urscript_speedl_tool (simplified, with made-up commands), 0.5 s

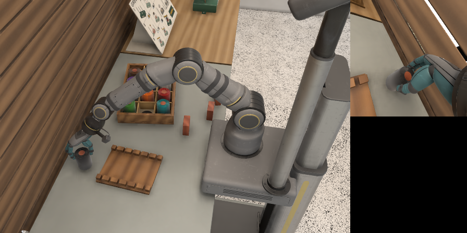R -329 1000 797, 0 100 0, -97 0 -25, 45, tips 13 9 105, 18 67 106, 3 66 106. Base. Camera 1878, 0 71 70, 100 0 0

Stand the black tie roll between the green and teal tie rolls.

speedl(in_tool([-0.137, -0.186, -0.086, -0.01, 0.01, -0.32]), a=5)
rq_move(160)
set_thumb([0.000, 0.000, 0.000])
set_index([0.000, 0.000, 0.000])
set_middle([0.000, 0.000, 0.000])
set_base([0.000, 0.000, 0.000])
